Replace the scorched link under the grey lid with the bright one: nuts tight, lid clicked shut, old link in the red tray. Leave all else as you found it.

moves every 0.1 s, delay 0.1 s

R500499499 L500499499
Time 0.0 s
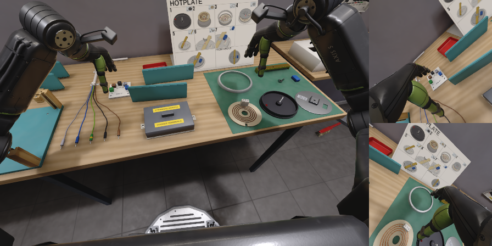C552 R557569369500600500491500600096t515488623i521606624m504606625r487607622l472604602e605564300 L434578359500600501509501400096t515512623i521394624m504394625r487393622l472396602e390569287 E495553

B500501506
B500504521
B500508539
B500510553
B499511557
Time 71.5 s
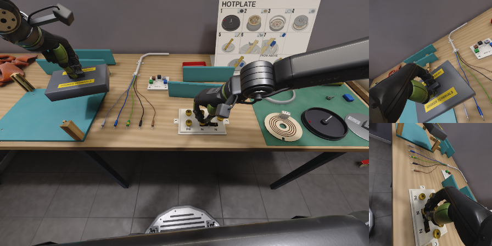C552 R515599332500600500422500563005t515537624i524557625m506557625r490540567l479539560e601520297 L414568352500600500526500403009t516465624i524441625m507441625r490457556l478459551e375546271 E495553

hold
R500499500
hold
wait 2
R501500498500512499500t500489500i500511500m500511500e503513505
R501500498500525499500t500488500i500512500m500512500
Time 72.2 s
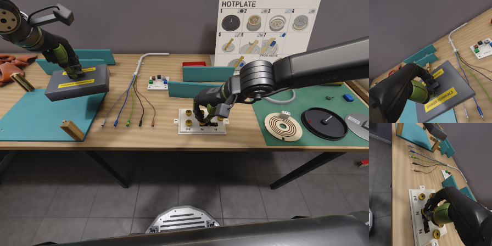C552 R515599332500600500423500564006t515537624i524557625m506557625r490540567l479539560e601520297 L414568352500600500526500403009t516465624i524441625m507441625r490457556l478459551e375546271 E495553

R500499500501531500500
R499498499501532500500
R499498499500532500500
R499499499500531500500
R500500499500530500500
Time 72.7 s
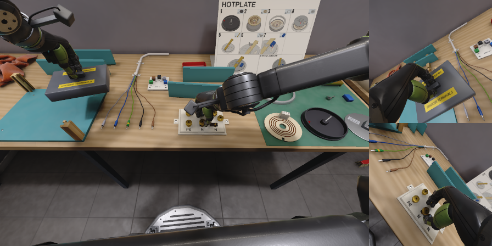C552 R515599332500600500470500595029t515525624i524568625m506569625r490540567l479539560e595523303 L414568352500600500526500403009t516465624i524441625m507441625r490457556l478459551e375546271 E495553

R500500499500531500500
R500499499500531500500e467493513
R500499499500529499500
R501503500500519499500
R501507501
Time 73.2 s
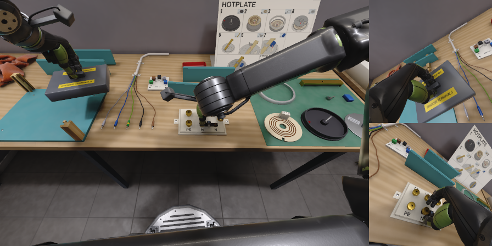C552 R514599332500600500523500597029t515525624i524568625m506569625r490540567l479539560e580520310 L414568352500600500526500403009t516465624i524441625m507441625r490457556l478459551e375546271 E495553

R502508501
R502506500
R501503499
hold
hold
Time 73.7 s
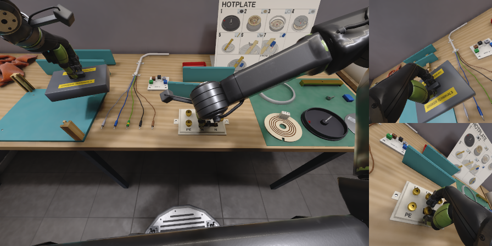C552 R514602333500600499525500597029t515525624i524568625m506569625r490540567l479539560e577522312 L414568352500600500526500403009t516465624i524441625m507441625r490457556l478459551e375546271 E495553

hold
Rt500506500i500496500m500495500
hold
Ri500496500m500495500
Rt500505500i500495500m500495500
Rt500499500m500495500
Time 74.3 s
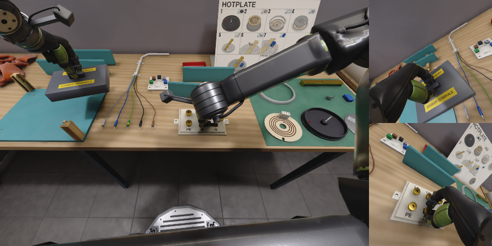C552 R514602333501600499525500597021t515529625i524565625m506564625r490540567l479539560e577522312 L414568352500600500526500403009t516465624i524441625m507441625r490457556l478459551e375546271 E495553

Ri500495500m500499500
Rt500502499i500499500m500498499
Rt501512497i499497499m500496498r500500498l500500499
Rt502520495i499494498m499492497r500500497l500500497
Rt501518495l501500497
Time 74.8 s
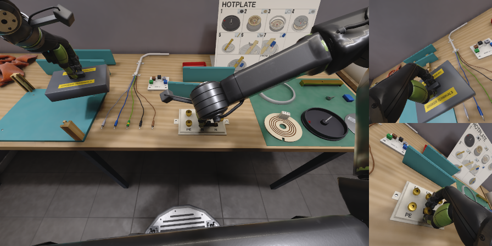C552 R514602333500600499525500597018t515529624i524561625m507562626r490540566l479539560e578522312 L414568352500600500526500403009t516465624i524441625m507441625r490457556l478459551e375546271 E495553

R501499499500497500500i499493498r500500497
R502498500500483501500t501515495m500491496r500500497l501501498
R502498500500467501500l500500498
R502498499501459501500t501516495r500500497l500500498e539501481
R502498499501457501500t501519494i498493497m500490496r500500497l500500498
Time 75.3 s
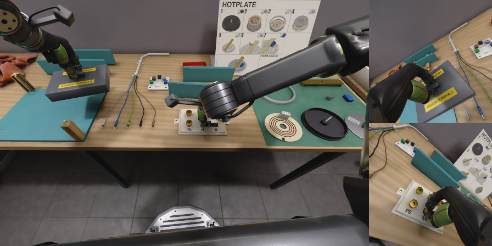C552 R515602333500600499501501600015t516531624i524560625m506562625r490540562l479540556e585523309 L414568352500600500526500403009t516465624i524441625m507441625r490457556l478459551e376546271 E495553

R501498499500457500500t501521493i498491497l500501498
R501498500500460500500m499489495r500501497l500501498
R501498500501474501500m499489495l500501498
R501497500
Rt500521492r499501498l500501498
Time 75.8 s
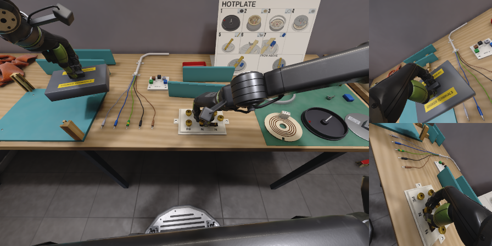C552 R514602332501600500438501578015t516532624i524561625m506562625r490541558l479541553e599524301 L414567352500600500526500403009t516465624i524441625m507441625r490457556l478459551e375546271 E495553

Rt500518494i498492497m500490496
Rt499514496i499494498m500492497r499501499
Rt499517494i499493497m500491496r500502499
Rt499515496i499494498m500492497
Rt500515495i499495498 Lt499482493i499508497
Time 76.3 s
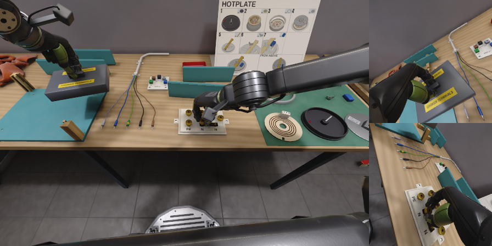C552 R514601333500600500437500577015t515531624i524560625m506562626r490542556l478542551e600524300 L414568352500600500526500403009t516465624i524441625m507441625r490457556l478459551e375546271 E495553

R501498499
R500492499m500491496
R497486498500499500500
R488488495
R479494492500498500500e480490510
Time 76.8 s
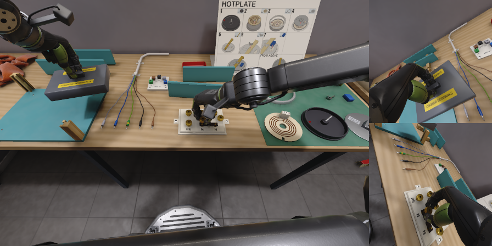C552 R514599332500600500437500577015t515532624i524560625m507563626r490543555l478542551e600522300 L414568352500600500526500403009t515465624i524441625m507441625r490457556l478459551e375546271 E495553

R470499490500497500500
R467499490500497500500
R473502491500498500500
R483504494500498501500
R493508496
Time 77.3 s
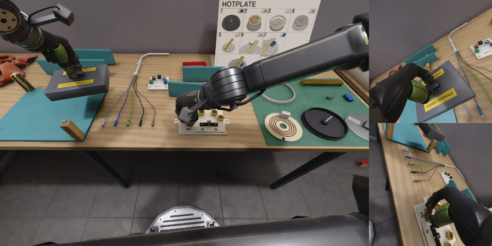C552 R500598328501600500433500574015t515532624i524560625m507563626r490543555l478542551e587519307 L414568352500600500526500403009t515465624i524441625m507441625r490457556l478459551e375546271 E495553

R499510498
R501512499
R501511500 Lt501482493
R501507499
hold
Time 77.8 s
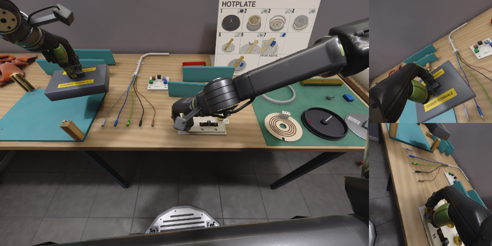C552 R497604328500600500432500574015t515532624i524560625m507563626r490543555l478542551e584524310 L414568352500600500526500403009t515465624i524441625m507441625r490457556l478459551e375546271 E495553

Rt501516495
Rt501518494i498493498m499489496
Rt501511497i499496499m499493497
Rt500504499i500499500m500498499
Rt500499500i500501500m501501500
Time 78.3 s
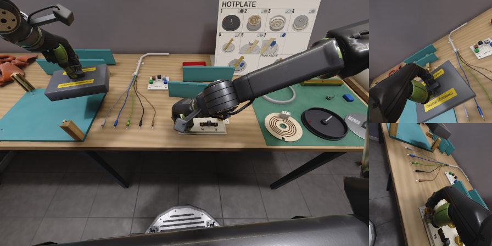C552 R497604327500600500432500574015t515532624i524560625m506563626r490543555l478542551e585524310 L414568352500600500526500403009t515465624i524441625m507441625r490457556l478459551e375546271 E495553

Rt500497500i500503500m501503500
Rt500495500i500505500m500505500
Rt500494500i500507500m500506500r500498504l500499504
Rt500496500m499504500l500499503
Rr500498507l501498506
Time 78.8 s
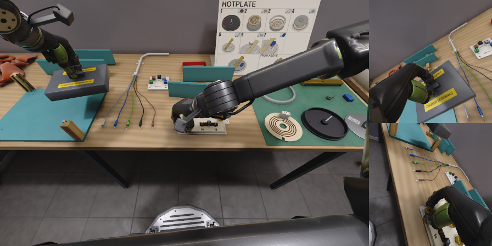C552 R498604327500600500432500574026t514526624i524565625m507568626r490543556l478541551e585524310 L414568352500600500526500403009t515465624i524441625m507441625r490457556l478459551e375546271 E495553

R501497499t501500500l500499503
R501490499m500499500r500500502
R501482500r500500502l500500502
R502477500r500500502
R505477500500502500500e503482490
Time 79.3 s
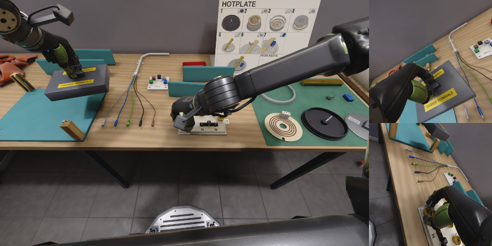C552 R498601327500600500432500574029t515525624i524569625m506569626r490541562l478540556e585522309 L414568352500600500526500403009t515465624i524441625m507441625r490457556l478459551e375546271 E495553

R512484501500510499500r500500502l501500502 Lt502482493
R519493503500519499500
R527498504500526500500
R533498506500531500500r500499501
R534498506500532500500
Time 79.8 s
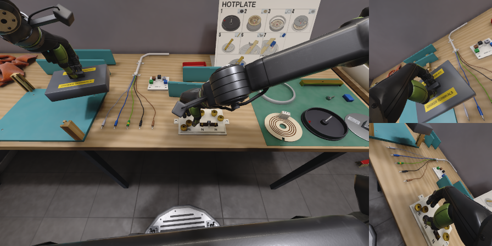C552 R505594329500600500453500588029t515525624i524569625m506569626r490541565l479539559e588517305 L414568352500600500526500403009t516465624i524441625m507441625r490457556l478459551e375546271 E495553

R531498505500529499500e503496496
R525498504500523499500e501495496
R517498503500516499500e500496498
R510499501500509499500
hold
